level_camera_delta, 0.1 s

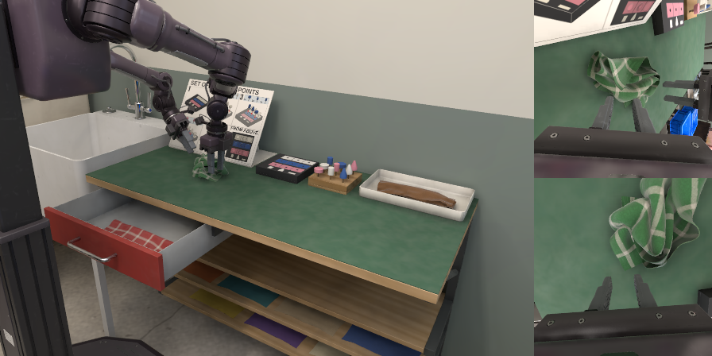R -161 529 1366, -5 100 4, 59 0 81, 35. L -268 515 1527, 54 72 -44, 36 -67 -65, 30. Base. Camera 1404, 1 38 92, 100 -2 0

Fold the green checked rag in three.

R500500500 L507505507491486498500
